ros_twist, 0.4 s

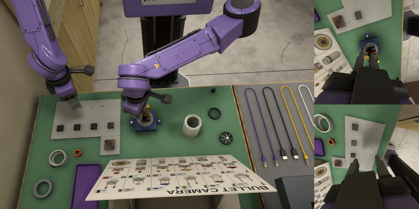R 440 -346 122, 0 0 -100, -93 -36 0, 50. L 504 -125 113, 0 0 -100, -89 46 0, 20. Base. Camera 833 -86 796, -46 3 -89, 6 100 0

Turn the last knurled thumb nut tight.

right_twist: {linear: {x: 0.000, y: 0.000, z: 0.000}, angular: {x: 0.00, y: 0.00, z: 0.00}}
right_gripper: {position: 0.050}
left_twist: {linear: {x: -0.001, y: 0.000, z: -0.001}, angular: {x: 0.01, y: 0.00, z: 2.10}}
left_gripper: {position: 0.020}
cmd_vel: {linear: {x: 0.000, y: 0.000}, angular: {z: 0.000}}
